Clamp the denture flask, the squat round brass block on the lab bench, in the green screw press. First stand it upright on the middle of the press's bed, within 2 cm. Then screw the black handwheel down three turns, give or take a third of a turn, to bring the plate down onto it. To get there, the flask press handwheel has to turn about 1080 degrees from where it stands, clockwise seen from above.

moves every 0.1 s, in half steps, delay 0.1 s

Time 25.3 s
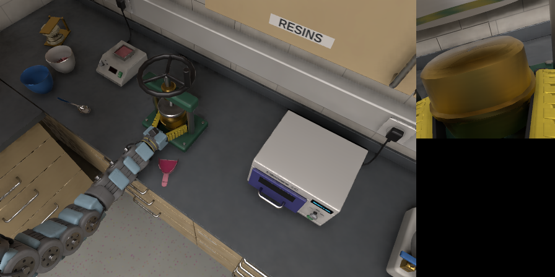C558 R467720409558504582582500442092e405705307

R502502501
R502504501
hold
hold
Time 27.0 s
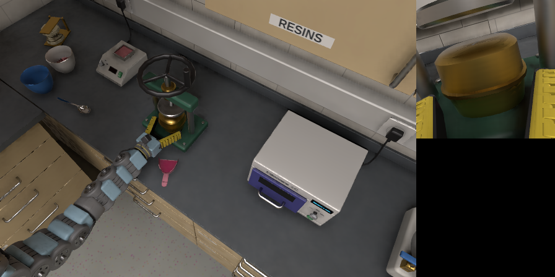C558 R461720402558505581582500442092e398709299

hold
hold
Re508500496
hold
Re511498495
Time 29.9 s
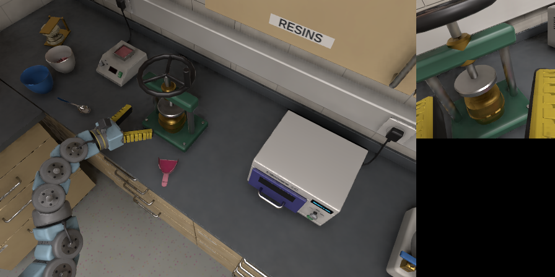C558 R447673379575525561562502422092e403685293

R508396496489526512500e500418602
R521400505490526510500e510412602
R540416516492524509500e510420597
R564440530495518507500e508444586
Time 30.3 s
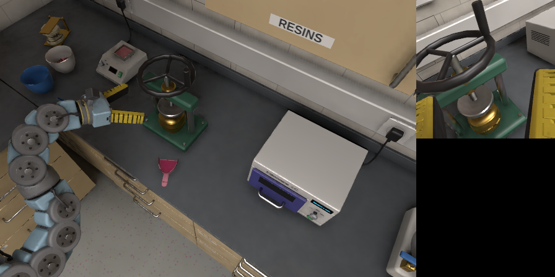C558 R450651379582535546549501413092e404668314

R582468540497510505500e519464567
R585490542
R576498538
R557502527501502498500
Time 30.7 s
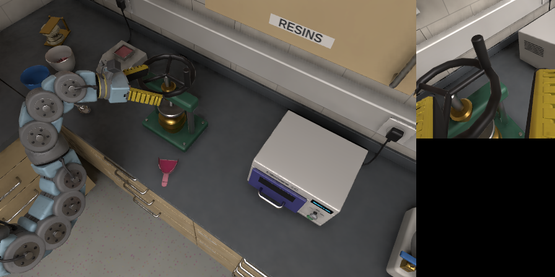C558 R467646388583540539543500410092e410662326

R536502515
R515502506
hold
hold
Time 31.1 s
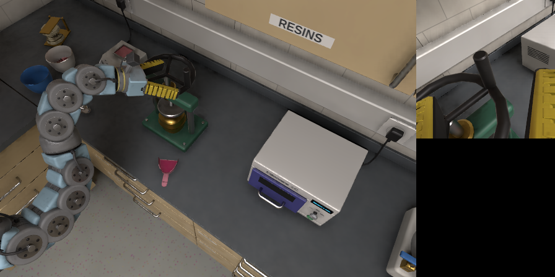C558 R473646392583539539542500409092e412661327

hold
hold
R501500498
R501500496
hold
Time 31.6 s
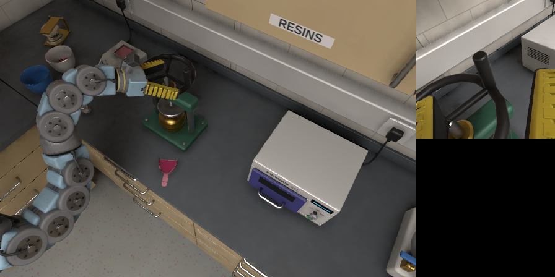C558 R473646391583539539542500409092e412661326

hold
hold
R513504506500500500493
R528506512500500500478
R544508521
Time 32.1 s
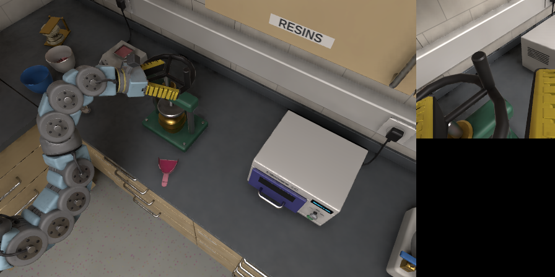C558 R475646392583539539542500409086e414661327

R555510526500500500478
R558510528
R553510525501498498489
R542508520
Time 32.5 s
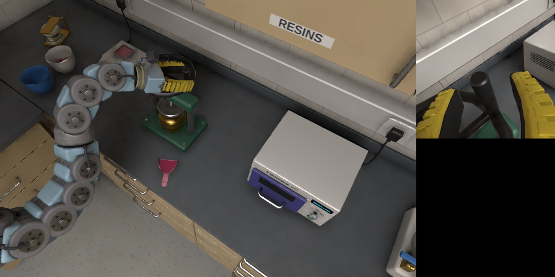C558 R487649398584539538542500409054e419659331

R528504512
R514502507
hold
hold
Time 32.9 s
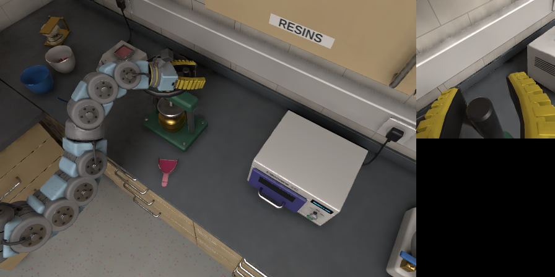C558 R492650400584539539542500409051e421658332

R500498500502500501460
R502498501502500501460
R502500501500500500460
R500500500500500500470
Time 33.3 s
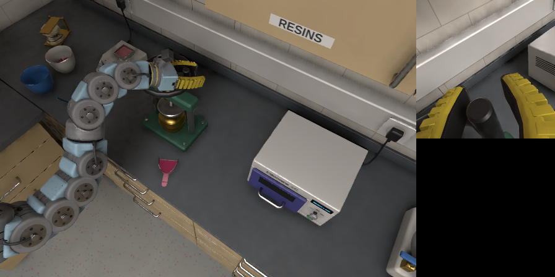C558 R492650400583539539542500409021e421658332

hold
hold
hold
hold
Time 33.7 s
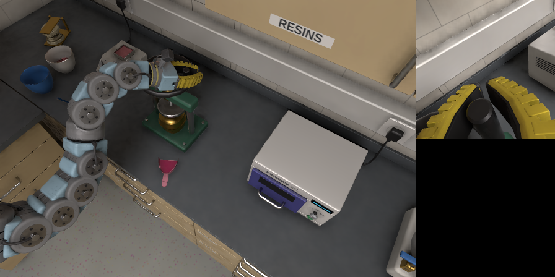C558 R492650400583539539542500409000e421658332

R499500497
R500500483
R496500468
R471500461
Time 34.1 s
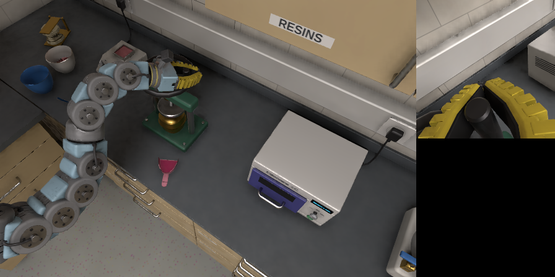C558 R492649398583539540543501410000e421659329

R441502462
R420504471
R415502485
R414502501
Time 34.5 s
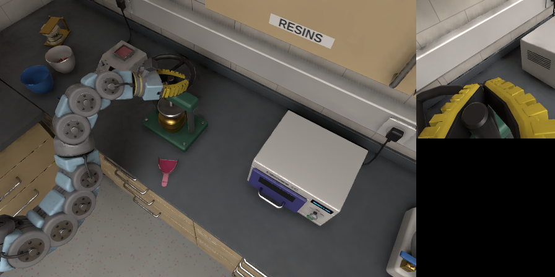C558 R478649391583538540543501410000e415663323

R413502517
R421502540e439496538
R432500563e438490554
R449498581
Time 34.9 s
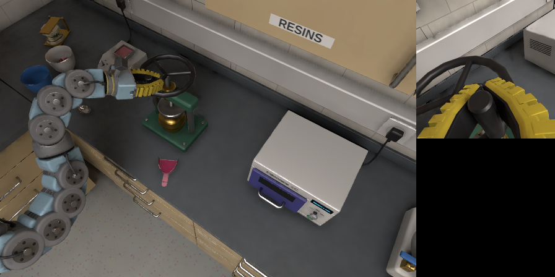C558 R461650395583539539542500409000e403663330

R468500588
R484500589
R496498587
R511498583
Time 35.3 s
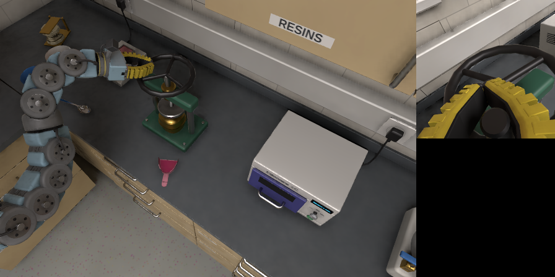C558 R456650414584539539542500409000e394656345

R526498579
R541500570
R553500561
R566500546
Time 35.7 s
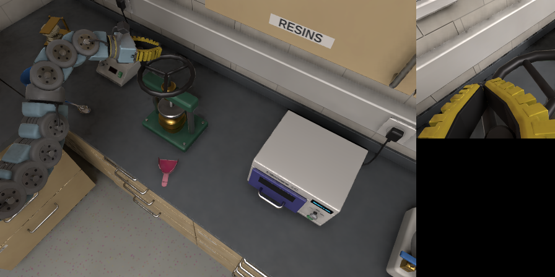C558 R463650430584539538541500409000e393646357

R579500530
R590500507
R597500487
R597504472
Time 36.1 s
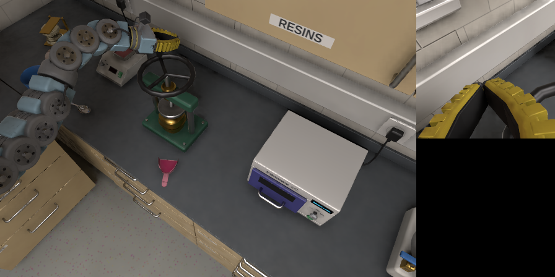C558 R479649436584539538541500409000e401636362

R590502465
R577504456500496500500
R561504447
R547504440
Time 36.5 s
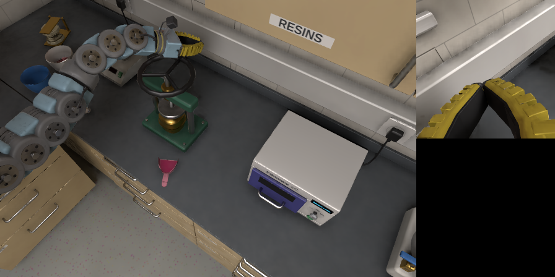C558 R496649429584539538541500409000e412637356

R533504438
R521504434
R511504432
R496504432
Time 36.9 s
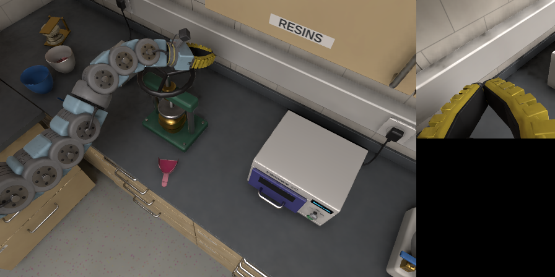C558 R503649415584539539542500409000e422646342

R483504430
R465504432
R451504434
R436504446
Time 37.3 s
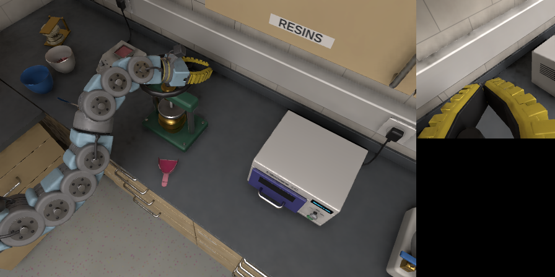C558 R497649400584538539543500410000e426654326

R426504456
R420504469
R414502480
R413504496
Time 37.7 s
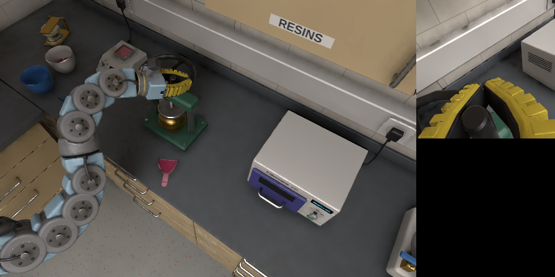C558 R480649391583538540543500410000e422658318

R414502508
R420500527
R426500551
R443500572
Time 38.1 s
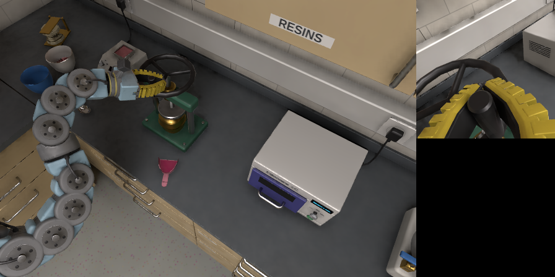C558 R463650394583539540543500410000e412657324

R461498585
R477496589
R488498587
R503500583
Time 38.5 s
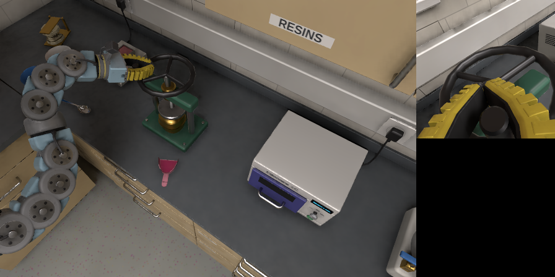C558 R456650412583539539542500409000e399652339

R517500580e456484574
R532500573e471482573
R545496568e494472561
R563498553e515462549
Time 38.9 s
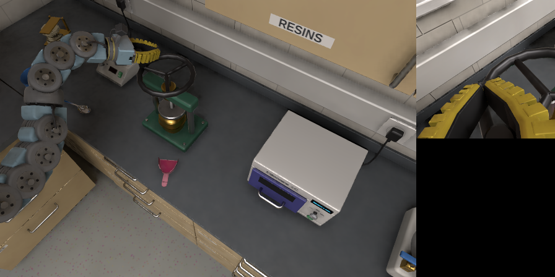C558 R462650429584539538542500409000e393646355

R576498541e530456538
R574500520e534462521
R565500501e537476503
R538504495e528496495
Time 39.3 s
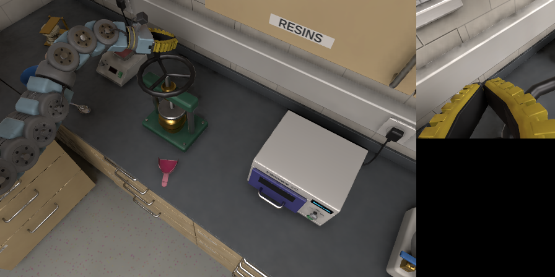C558 R476649437584539538541500409000e398637362

R517500497
hold
R503500499
hold
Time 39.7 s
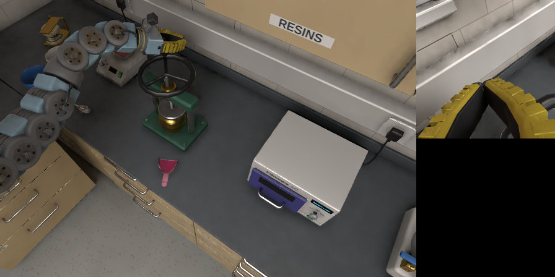C558 R479650436584539539542500409000e400637361

hold
R522500496
R546500490
R570500476
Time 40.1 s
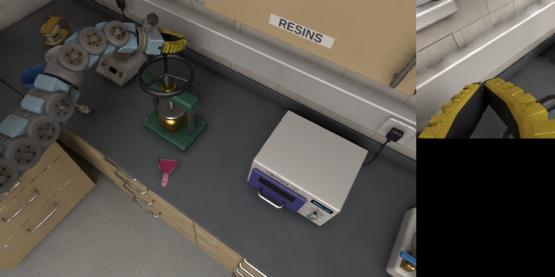C558 R481650436583539539542500409000e402636361

R581502464
R574504456
R560504445
R545506439
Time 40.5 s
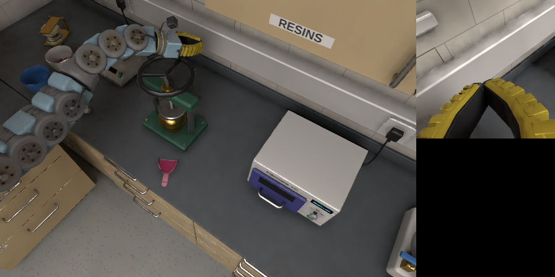C558 R497649429584539538541500409000e412636356

R533506435
R521502434
R511504432
R495504433
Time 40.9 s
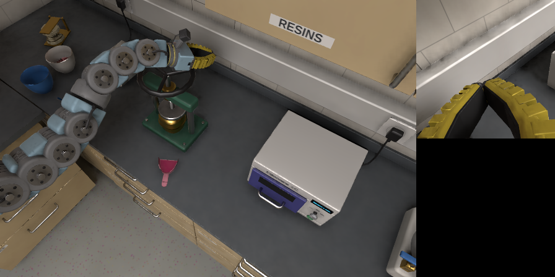C558 R503649415584539539542500409000e421644342

R483504433500500500500
R467504436
R456506440e520516422
R444506447
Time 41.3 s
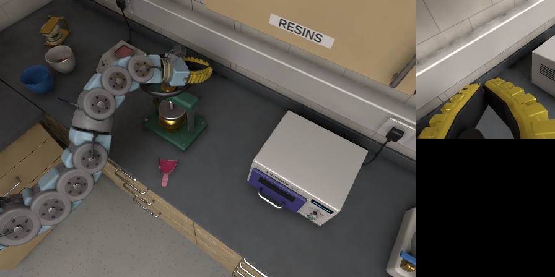C558 R497649401584538539542500409000e427651325

R428504453
R420502464
R418504477
R418502492
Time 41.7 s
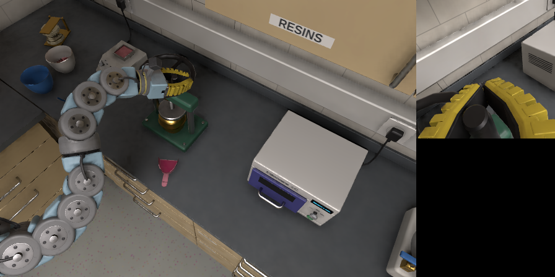C558 R481649391583538540543500410000e425653315

R413502503
R415502524
R422502546
R438500569e430500569
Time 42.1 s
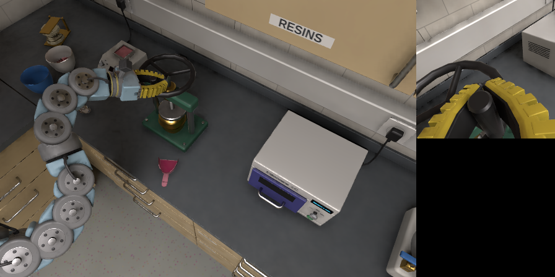C558 R464650393584538539543500410000e416653321

R457500582
R473500588
R484498589
R501500586
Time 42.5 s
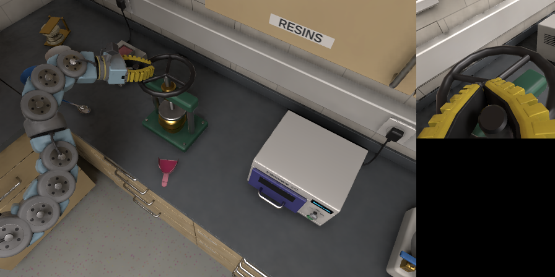C558 R456650411583539539542500409000e401650337

R513500582e446500584
R529500574e466498584
R547496576e485480577
R563492568e508462559
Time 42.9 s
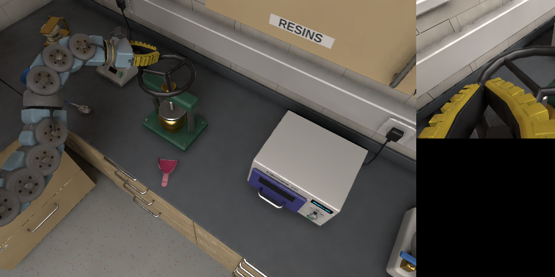C558 R461651427584540538541500409000e393647354

R575496542e528456541
R584500519
R596502498
R599504481
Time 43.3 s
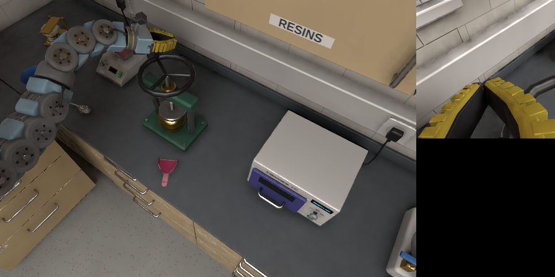C558 R476649437584538538541500409000e399636362

R594502470
R579506460
R567504452
R553504442e554536450
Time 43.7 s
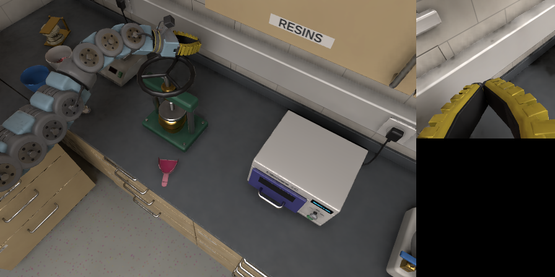C558 R495649430584539538541500409000e411635358

R541506438
R528504435
R518504432
R503504432
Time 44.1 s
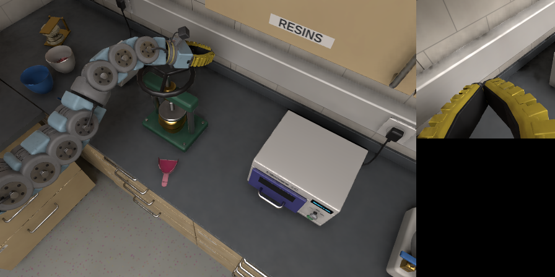C558 R503649417584539538542500409000e421644344

R489504429
R472506432
R458506434
R445506440
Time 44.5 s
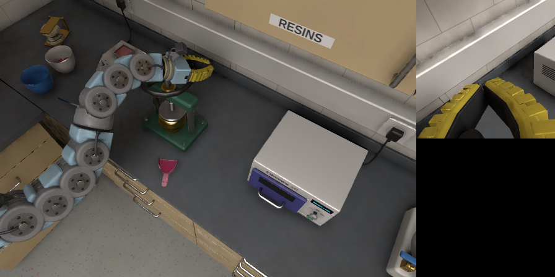C558 R498649402583539539542500409000e426653328

R433506449
R424506462
R419502473
R420502486
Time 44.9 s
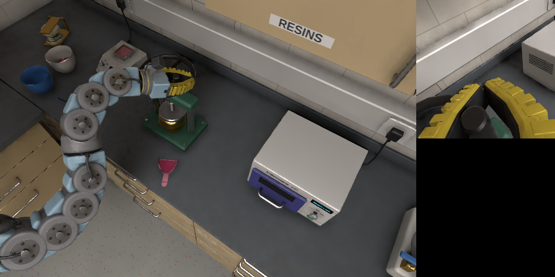C558 R483649392584538540543501410000e423657319

R427502496
R442502503
R457500506e470504518
R467500509
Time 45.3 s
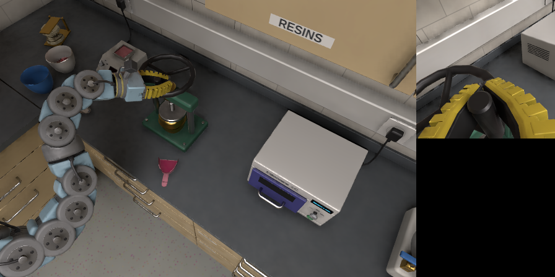C558 R469650391584538539542500409000e416659320

R474500509
R483500507
R491500503
hold
